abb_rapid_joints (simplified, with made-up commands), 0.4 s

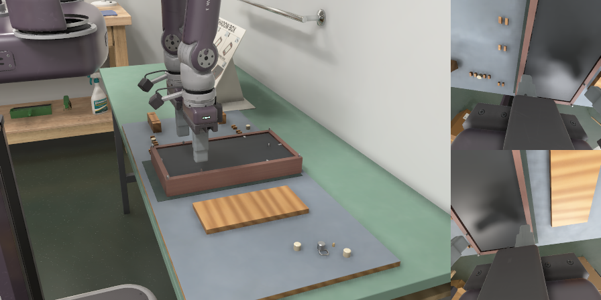R joints -9 39 48 102 -2 -9 11, 314 -148 95, 1 1 -100, 1 -100 -1, 0. L joints -37 44 42 93 1 1 36, 312 0 93, 0 0 -100, 1 -100 0, 0. Torso joints 831. Base. Camera 83 -977 524, 30 85 -44, 94 -33 0
T_ROB_R: MoveAbsJ [-8.9,39.2,47.8,101.6,-2.3,-9.0,10.7], v10, fine, tool0;
T_ROB_R: g_MoveTo 0.0;
T_ROB_L: MoveAbsJ [-36.8,43.8,41.8,93.0,1.3,1.1,36.1], v10, fine, tool0;
T_ROB_L: g_MoveTo 0.0;
Set_torso [831.5];
Set_base [0.0,0.0,0.0];

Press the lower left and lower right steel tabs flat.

T_ROB_R: MoveAbsJ [-9.0,40.0,47.8,100.9,-1.7,-8.9,10.1], v10, fine, tool0;
T_ROB_L: MoveAbsJ [-36.7,44.6,41.8,92.6,0.8,0.7,36.5], v10, fine, tool0;
Set_base [0.0,-0.1,0.0];
